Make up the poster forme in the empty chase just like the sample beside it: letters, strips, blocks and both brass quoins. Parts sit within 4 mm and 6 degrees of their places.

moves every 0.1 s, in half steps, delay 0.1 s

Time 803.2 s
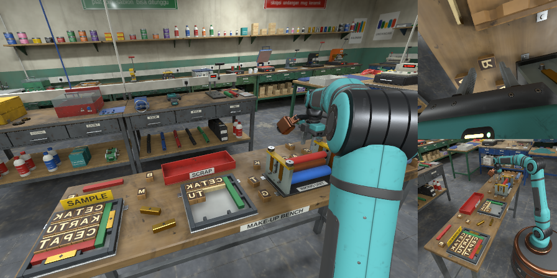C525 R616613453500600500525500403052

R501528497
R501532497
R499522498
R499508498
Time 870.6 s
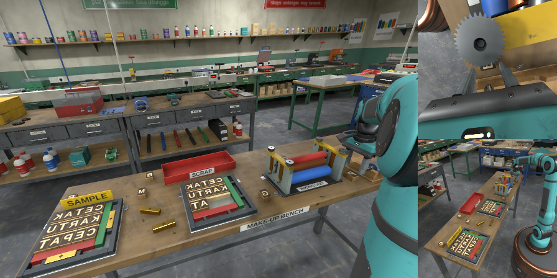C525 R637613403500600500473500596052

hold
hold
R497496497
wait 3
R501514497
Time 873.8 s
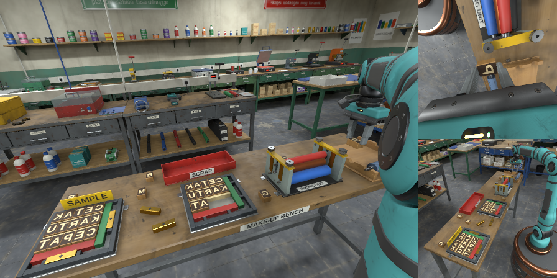C525 R625580400500600500473500596041

R356496464
R349498463500498500500
R347498464
R347498464
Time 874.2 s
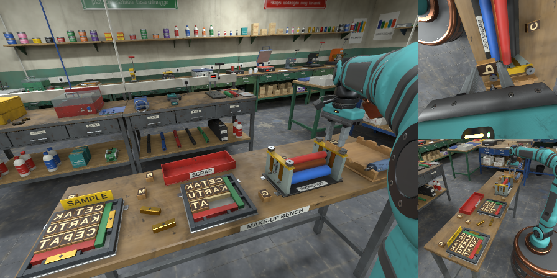C525 R599579394501600500473500596041

R347498464
R347498464
R347500464
R350508465
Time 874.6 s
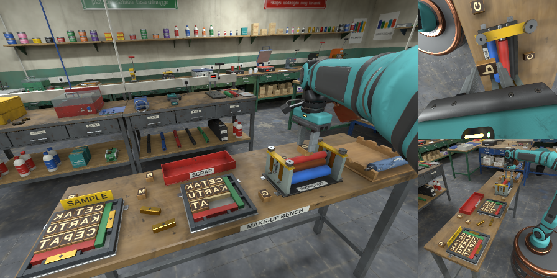C525 R571579388501600500472500596041

R354518465
R359538467
R362556468
R364568467501498502500
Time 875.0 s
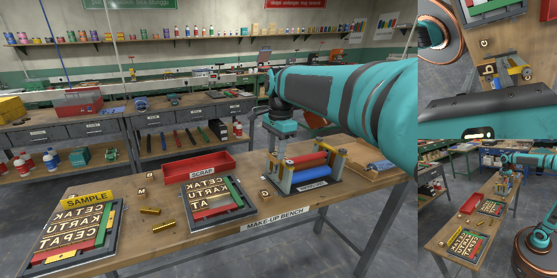C525 R545584382501600500472500596041

R364572467
R364572467
R365572469
R370568471
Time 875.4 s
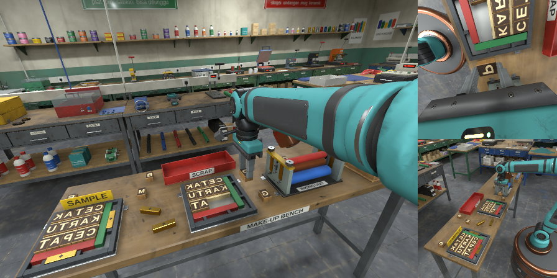C525 R520597376501600500472500596041

R381564473
R410554478
R439542485
R471524493
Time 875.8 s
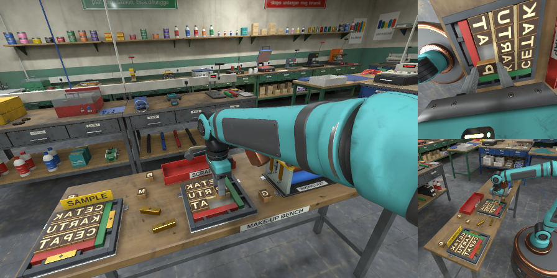C525 R500608372501600500472500596041

R488510497
hold
hold
hold
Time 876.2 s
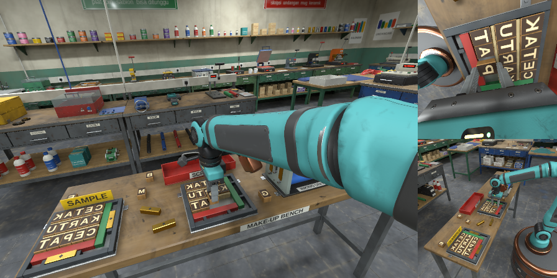C525 R498610371500600500472500596041

hold
R502498499
hold
R504498500
hold
R502498499
hold
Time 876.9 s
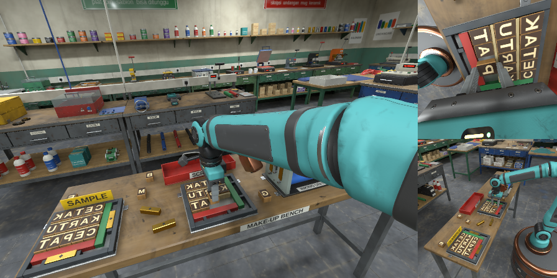C525 R498610371500600500472500596041

hold
R499514498
R498528496
R498532496
R497524497
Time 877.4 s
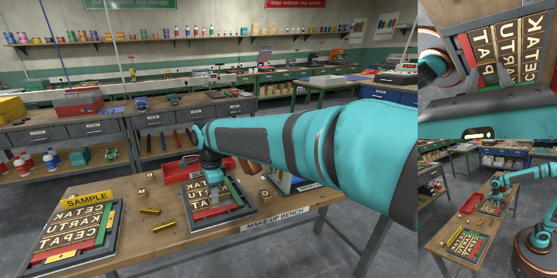C525 R498614371500600500472500596041

R497514499
R496506500
hold
hold
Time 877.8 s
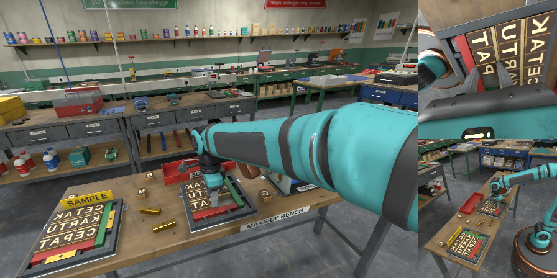C525 R497617371500600500472500596041

hold
R502498499500500500510
R502498499500500500506
hold
hold
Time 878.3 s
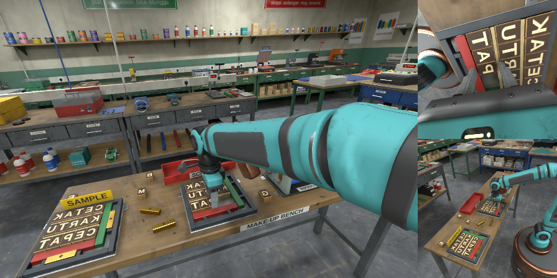C525 R497617371500600500472500596047

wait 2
R491482500
R477466501
R443456503
R407462507
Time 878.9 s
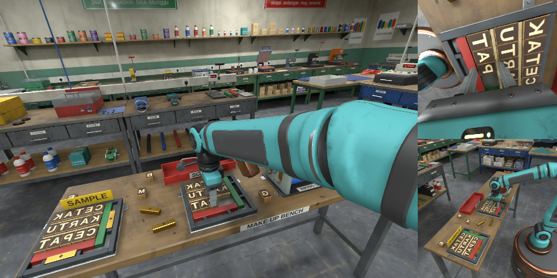C525 R494613372501600500472500596047

R377468512
R358472514501500502505
R350474515
R347476514
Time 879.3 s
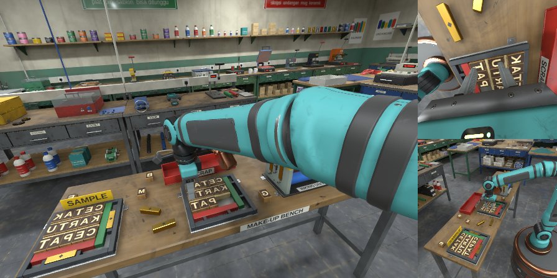C525 R472607374501600501472500596052

R347480514
R347484514
R347488514
R347492514
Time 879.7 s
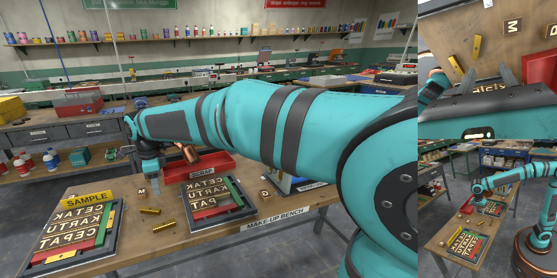C525 R444604377501600501472500596052

R347496514
R347498514
R346500517
R348500516
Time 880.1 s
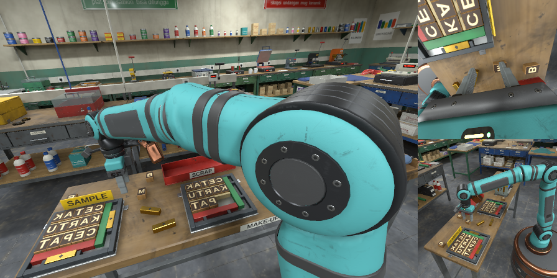C525 R416603379501600501472500596052

R348500516
R350500515
R352500516
R360504515
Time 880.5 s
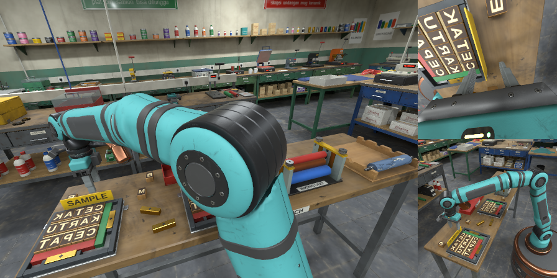C525 R388604382501600501472500596052

R386518513
R414532509
R450542504
R475542502
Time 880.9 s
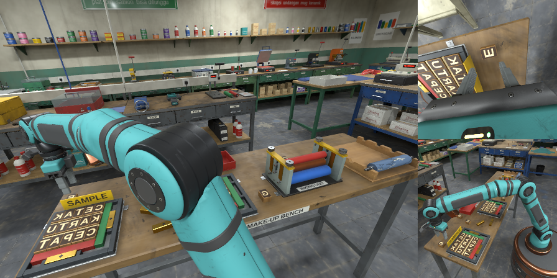C525 R367608384501600500472500596052

R491528500
R500512500
hold
hold
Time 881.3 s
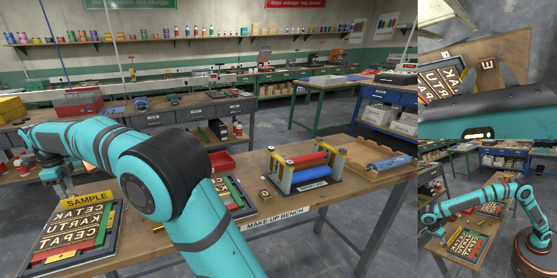C525 R365613384500600501472500596052

hold
R502496499
hold
hold
R504494498
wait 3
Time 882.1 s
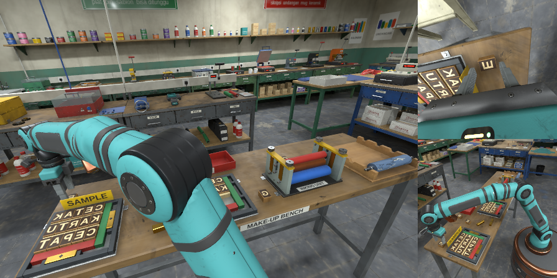C525 R365613384500600501472500596052

R503514501500498500500
R504530500
R504534500
R502522499
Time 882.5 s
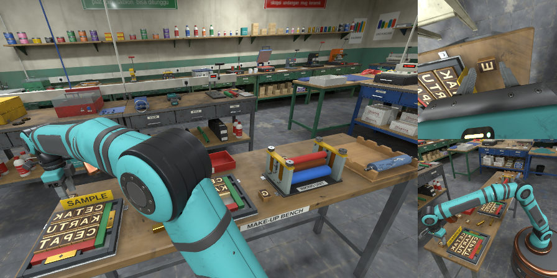C525 R365618385500600500471500596052

hold
hold
hold
R504498498500500500483
hold
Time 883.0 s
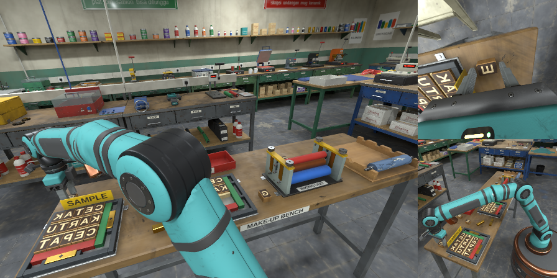C525 R365619384500600500471500596052

hold
R502496499
hold
R502496499500500500492
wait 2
R502474499
R506448499
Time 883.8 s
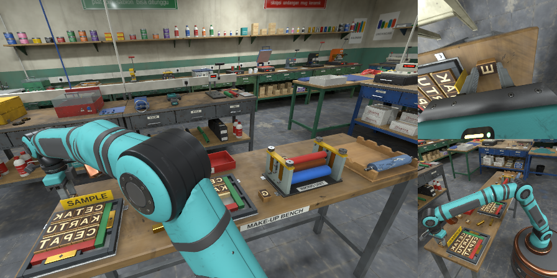C525 R365619384500600500471500596041

R521424498
R542414497
R571418493
R596430491
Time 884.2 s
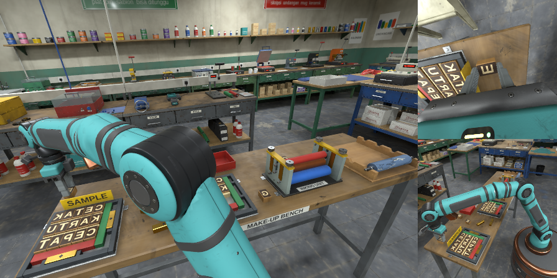C525 R369606384500600500471500596041

R623454488
R641476489
R651492487
R654496488
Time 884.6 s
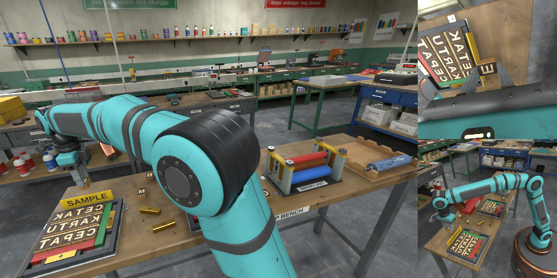C525 R392599382500600500471500596041

R653498486
R654498488
R656502487
R656502487
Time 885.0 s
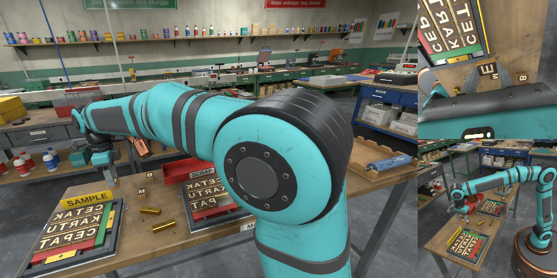C525 R419599380500600500471500596041

R655502485
R653502486
R654504488
R654506488
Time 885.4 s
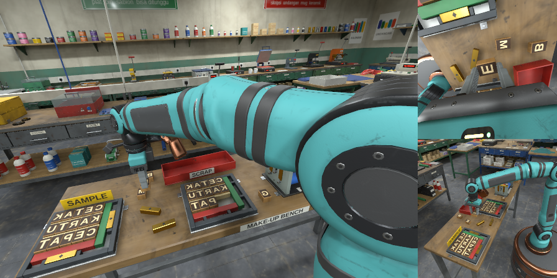C525 R447600378500600500471500596041

R654508488
R654510488499502498500
R654514488
R651516487
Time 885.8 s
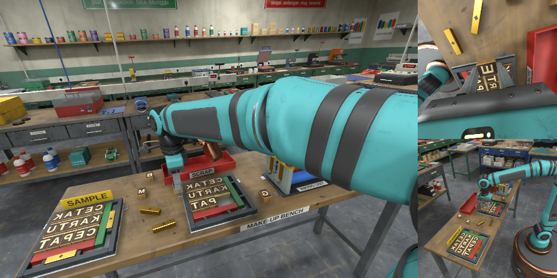C525 R475603376499600500471500596041

R643518488
R628520488
R595526492
R559528496
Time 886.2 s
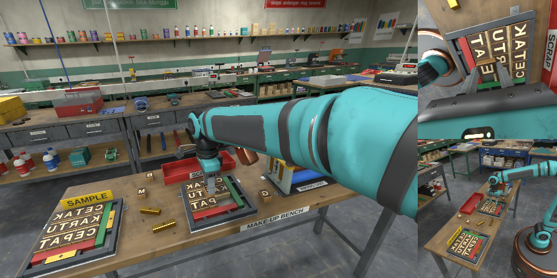C525 R500607374499600500471500596041

R528520499
hold
R502500499
hold
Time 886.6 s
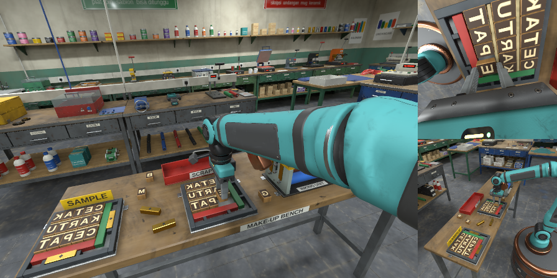C525 R506610373500600500472500596041

hold
hold
hold
R499498498
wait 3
R501514497
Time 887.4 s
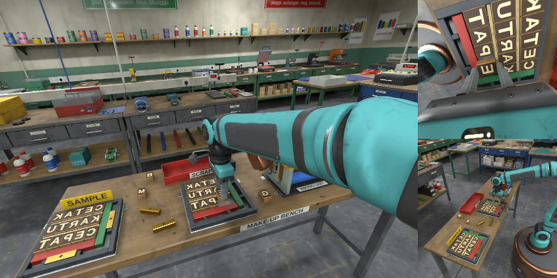C525 R505610373500600500472500596041

R501528497
R499534498
R497524499
R497512497
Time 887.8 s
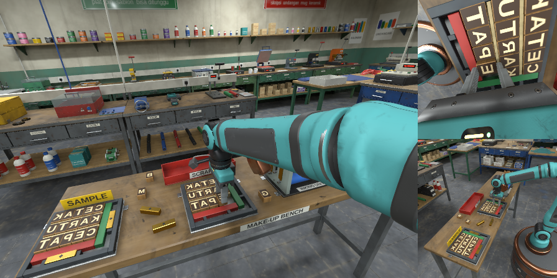C525 R505616373500600500472500596041

R497504497
R497502497
hold
hold
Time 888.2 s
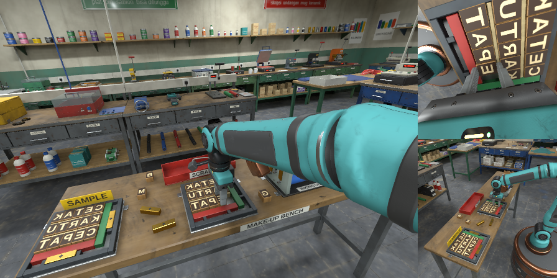C525 R504617373500600500472500596041

hold
hold
R502498499500500500510
R502498499500500500506
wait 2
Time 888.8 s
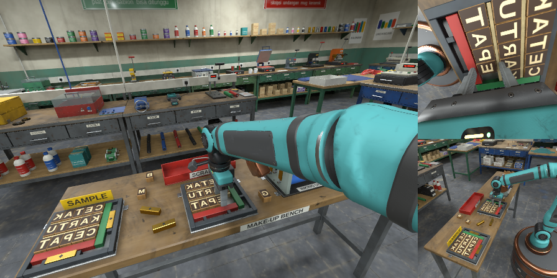C525 R505617373500600500472500596047

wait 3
R509480507
R524462516
R552442539
R576436559
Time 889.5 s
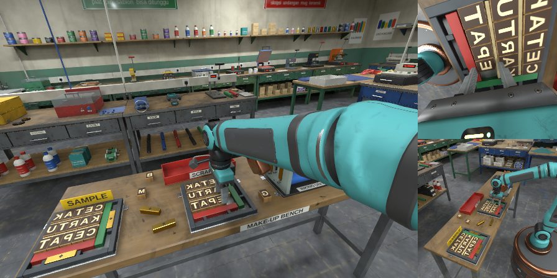C525 R507613375500600500471500596047

R595430574502498499500
R601430578502498499505
R604428579502498499500
R605428581500498500500
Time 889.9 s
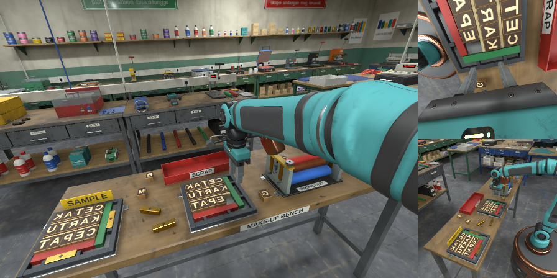C525 R524600389500600500471500596052

R606428583500496500500
R606430583
R607444582501496497500
R607460582
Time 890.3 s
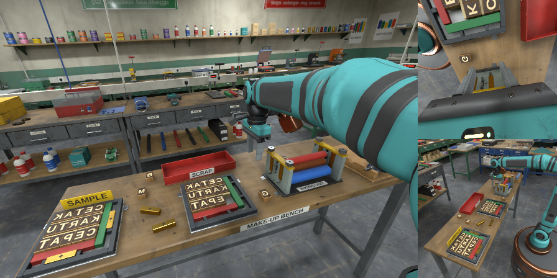C525 R543588404499600500469500595052

R607480582
R605498581500498500500
R598528575
R589556570502496499500
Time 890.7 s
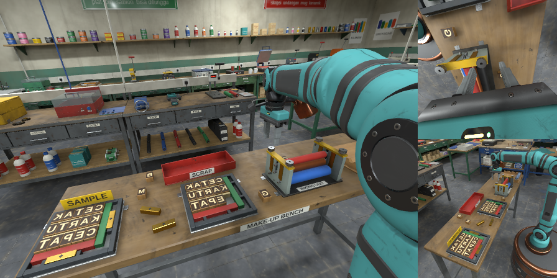C525 R562585419499600500467500594052

R585580566
R582592563
R569594553
R552588540
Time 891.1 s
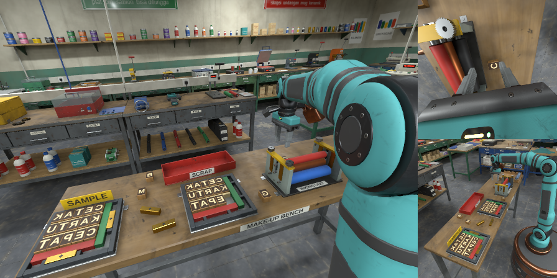C525 R578599431499600500466500594052

R529572522
R514554507
R503530501
R498512496
